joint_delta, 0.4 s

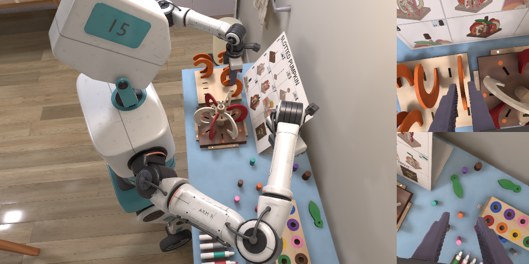R joints 120 59 -100 109 -76 95 -130, 443 -280 304, 14 0 -99, 0 -100 0, 47. L joints 89 34 -90 88 -91 90 -145, 512 170 149, 0 1 -100, -32 -95 0, 19. Torso joints 391. Base. Camera 83 -537 1138, 16 47 -87, 91 -41 -6

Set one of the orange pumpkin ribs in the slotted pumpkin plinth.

L493504499503496490499481 B500500500
